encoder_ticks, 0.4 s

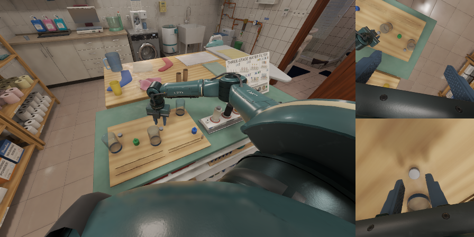R joints 73 39 -88 81 -102 79 86, 522 -222 67, 1 -1 -100, -68 -73 0, 38. L joints 150 3 -120 57 151 -107 47, 416 29 569, 0 0 -100, 0 100 0, 110. Torso joints 495. Base. Head -34 46. Camera 96 -45 564, 57 -39 -72, -57 -82 0
2877,2489,1044,2970,883,2947,3028,38,3749,2082,686,2695,3767,831,2582,110,495,0,0,2048,1656,2569

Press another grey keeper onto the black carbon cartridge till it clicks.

2864,2487,1044,2961,882,2930,3021,38,3749,2081,686,2694,3767,831,2582,110,495,0,0,2048,1658,2568
